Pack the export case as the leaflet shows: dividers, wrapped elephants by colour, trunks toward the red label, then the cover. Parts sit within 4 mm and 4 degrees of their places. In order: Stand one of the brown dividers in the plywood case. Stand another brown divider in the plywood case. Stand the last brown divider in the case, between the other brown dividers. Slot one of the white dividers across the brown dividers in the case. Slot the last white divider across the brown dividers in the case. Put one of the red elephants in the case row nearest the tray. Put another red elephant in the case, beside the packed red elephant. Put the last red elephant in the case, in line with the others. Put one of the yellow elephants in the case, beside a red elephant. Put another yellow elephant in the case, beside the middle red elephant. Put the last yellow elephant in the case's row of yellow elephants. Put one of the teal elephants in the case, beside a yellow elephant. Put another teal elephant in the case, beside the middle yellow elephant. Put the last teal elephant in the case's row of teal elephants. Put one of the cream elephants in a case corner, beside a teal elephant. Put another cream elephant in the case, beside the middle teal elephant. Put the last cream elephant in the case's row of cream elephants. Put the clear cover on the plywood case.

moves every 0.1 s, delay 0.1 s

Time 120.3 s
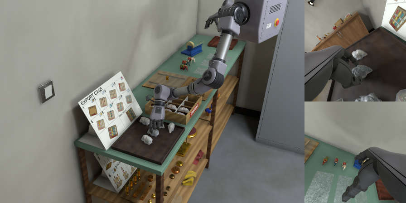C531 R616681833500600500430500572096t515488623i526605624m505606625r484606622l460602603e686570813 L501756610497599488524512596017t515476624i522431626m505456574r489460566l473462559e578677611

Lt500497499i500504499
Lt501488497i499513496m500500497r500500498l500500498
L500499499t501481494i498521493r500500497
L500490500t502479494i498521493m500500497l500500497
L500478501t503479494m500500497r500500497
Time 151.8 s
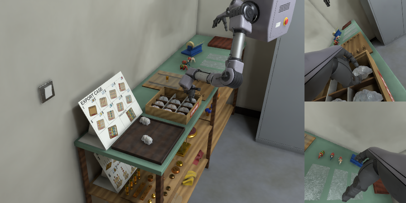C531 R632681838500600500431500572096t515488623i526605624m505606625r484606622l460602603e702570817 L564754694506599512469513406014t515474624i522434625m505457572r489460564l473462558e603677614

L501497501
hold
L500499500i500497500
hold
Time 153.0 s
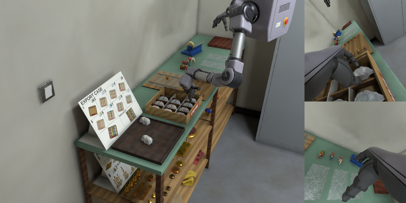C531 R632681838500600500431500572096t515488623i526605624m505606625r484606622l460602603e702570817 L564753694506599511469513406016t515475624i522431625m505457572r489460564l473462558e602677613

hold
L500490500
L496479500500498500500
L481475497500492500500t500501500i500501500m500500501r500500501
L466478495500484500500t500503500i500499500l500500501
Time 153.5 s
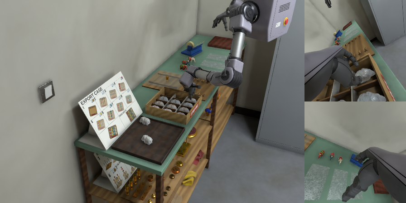C531 R632681838500600500431500572096t515488623i526605624m505606625r484606622l460602603e702570817 L563748694506599512471513405017t515475624i523430626m505457572r489460564l473462558e598672608

L460486495501473500500t500506500i500496500m500500502r500500502
L460495496501465500500
L461500495501460500500
L461501495501459501500
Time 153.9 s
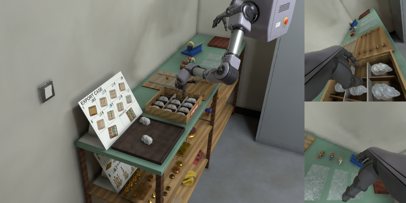C531 R632681838500600500431500572096t515488623i526605624m505606625r484606622l460602603e702570817 L546743692501599513512513402024t515480624i523427626m505457574r489460566l473462559e596668605

L462501491500459502500
L464501487500459502500
L466501482500459502500
L469501477500459502500
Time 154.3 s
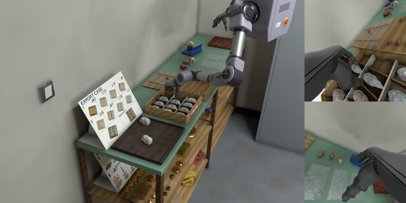C531 R632681838500600500431500572096t515488623i526605624m505606625r484606622l460602603e702570817 L529743688493599512565514425024t515481624i523426626m505457574r489460566l473462559e604674609

L472501472499459502500
L475502470499459501500
L477501468499459501500
L479501466499458502500
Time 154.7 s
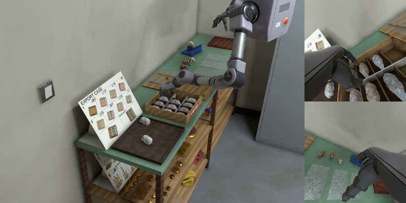C531 R632681838500600500431500572096t515488623i526605624m505606625r484606622l460602603e702570817 L518743676487599506596514474024t515481624i523426626m505457574r489460566l473462559e605678613

L482501463498458502500
L484501463498458501500
L485501462498459500500
L486501462498459500500
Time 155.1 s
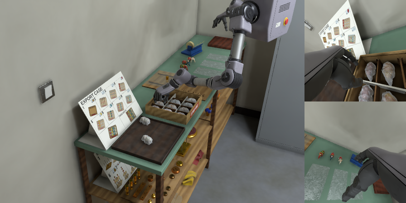C531 R632681838500600500431500572096t515488623i526605624m505606625r484606622l460602603e702570817 L510743660485599496593515533024t515481624i523426626m505457574r489460566l473462559e601681619

L488501462498459500500
L488500461498459500500
L488500454498464500500
L487500446498471499500
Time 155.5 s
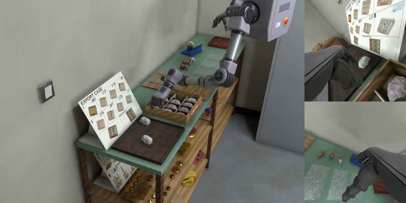C531 R632681838500600500431500572096t515488623i526605624m505606625r484606622l460602603e702570817 L504743644489599488560516578024t515481624i523426626m505457574r489460566l473462559e591681625

L487500439498483499500
L486500438
L487501437
L486500437
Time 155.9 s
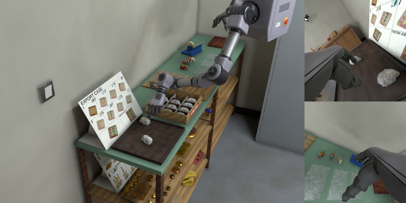C531 R632681838500600500431500572096t515488623i526605624m505606625r484606622l460602603e702570817 L499743618493599485543517589024t515481624i523426626m505457574r489460566l473462559e583670614

L487502441
L488505448
L492511464
L496515482
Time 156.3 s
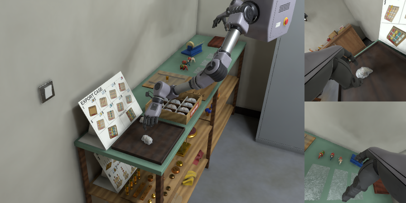C531 R632681838500600500431500572096t515488623i526605624m505606625r484606622l460602603e702570817 L493745594493599485543517589024t515481624i523426626m505457574r489460566l473462559e579664610

L500512494
hold
hold
hold
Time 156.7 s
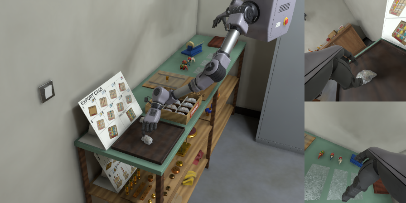C531 R632681838500600500431500572096t515488623i526605624m505606625r484606622l460602603e702570817 L492748591493599485543517589024t515481624i523426626m505457574r489460566l473462559e579666612

L501509501
L500516502500499501500
L501519502
L500517501t500498500i500502500
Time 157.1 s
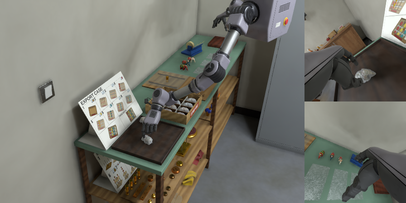C531 R632681838500600500431500573096t515488623i526605624m505606625r484606622l460602603e702570817 L492752592493599485542517589024t515481624i523426626m505457574r489460566l473462559e579671618

L500511500t500494500i499505500
L500505501
Li499505500
Lt500496500i500499500
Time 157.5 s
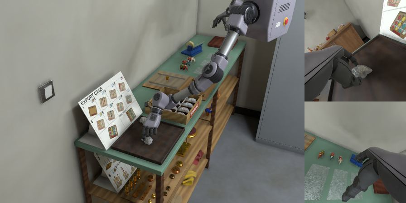C531 R632681838500600500431500572096t515488623i526605624m505606625r484606622l460602603e702570817 L492756592492599485542517589018t515476624i522430626m505457574r489460566l473462559e579673621

Lt501493499i500507498m500500499r500500499
Lt502485496i499516495m500500497r500500497l500500498
Lt502479493i498523492
Lm500500497r500500497l500500497
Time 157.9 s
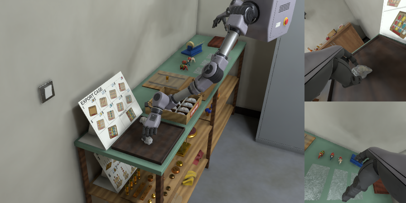C531 R632681838500600500431500572096t515488623i526605624m505606625r484606622l460602603e702570817 L493757592492599485542517589014t514474624i522432625m505456572r489460564l473462558e579673621

Lt503479494i498522493m500500497r500500497
Lm500500497l500500498
Lt505479494m500500497r500500497l500500498
L500500499
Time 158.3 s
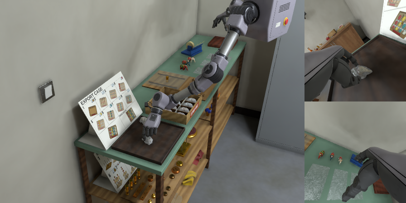C531 R632681838500600500431500572096t515488623i526605624m505606625r484606622l460602603e702570817 L492756592492599485542517589014t513474624i522433625m505456568r489460560l473462555e579673621

Lm500500497r500499497l500499498
hold
Lm500500497r500499498l500499498
hold
L500494500
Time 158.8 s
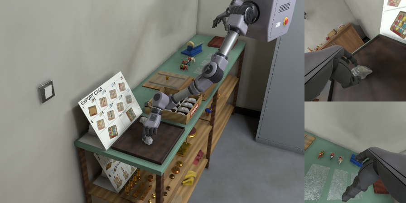C531 R632681838500600500431500572096t515488623i526605624m505606625r484606622l460602603e702570817 L492757592492599485542517589014t513474624i522433625m505456564r488459557l473461552e579673621

L500485500t506478493m500499499r500499499l500499499
L500472502
L500461507
L502460522
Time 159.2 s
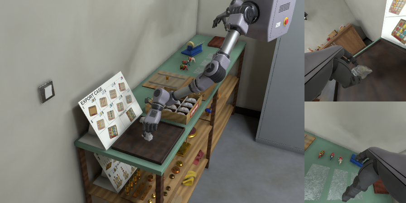C531 R632681838500600500431500572096t515488623i526605624m505606625r484606622l460602603e702570817 L493746593492598484542518589015t514474624i522433625m505455563r488458556l472460551e580665610

L505471541
L508485557501500499500
L508494562
L507499562
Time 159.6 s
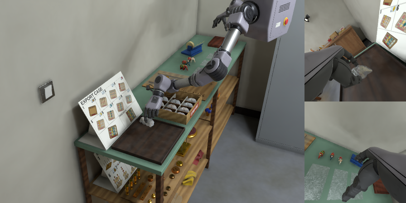C531 R632681838500600500431500573096t515488623i526605624m505606625r484606622l460602603e702570817 L495737614492599485542517589015t514474624i522433625m505455563r488458556l472460551e580666611

L507500562500501499500
L507500560500509499500
L506500553501521500500
L506501544501531500500
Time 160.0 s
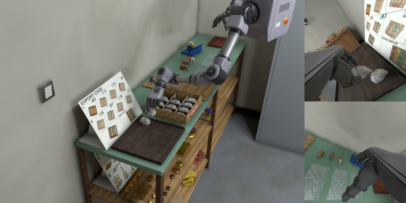C531 R632680838500600500431500573096t515488623i526605624m505606625r484606622l460602603e702570817 L498737639491599486555517582015t514474624i522433625m505455563r488458556l472460551e586678623

L506501538501536499500
L506500537501538499500
L506499536501539499500
L507500535501539499500
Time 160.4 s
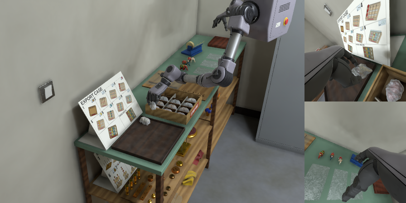C531 R632681838500600500431500572096t515488623i526605624m505606625r484606622l460602603e702570817 L501737655487599492589515542015t514474624i522433625m505455563r488458556l472460551e593678619

L508500535501539499500
L509500535501539499500
L509500535501539499500
L510499534501539499500
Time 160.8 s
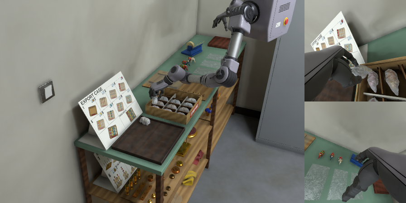C531 R632681838500600500431500572096t515488623i526605624m505606625r484606622l460602603e702570817 L504737671486599500598513487015t514474624i522433625m505455563r488458556l472460551e595676614

L512499534501539499500
L513499534501539499500
L514499533501538499500
L517499532501539499500
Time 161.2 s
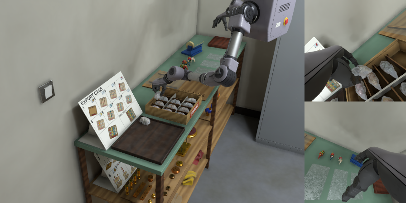C531 R632681838500600500431500572096t515488623i526605624m505606625r484606622l460602603e702570817 L510737685490599506577512437015t514474624i522433625m505455563r488458556l472460551e592674613

L521499530500539499500
L524499526500539499500
L529499523500540499500
L531499517500539499500
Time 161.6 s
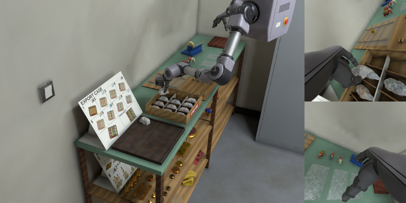C531 R632681838500600500431500572096t515488623i526605624m505606625r484606622l460602603e702570817 L520737696495599509531511406015t514474624i522433625m505455563r488458556l472460551e586672614

L535499513499540499500
L536499511499537499500
L539499510500534499500
L536502509500525499500
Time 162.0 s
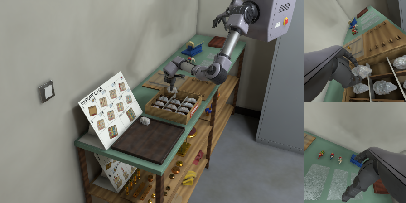C531 R632681838500600500431500572096t515488623i526605624m505606625r484606622l460602603e702570817 L536737702499600510478509403015t515474624i522433625m505455563r488458556l472460551e583673618

L527505506500513499500
L516505504500505499500
L507502501
L502500500
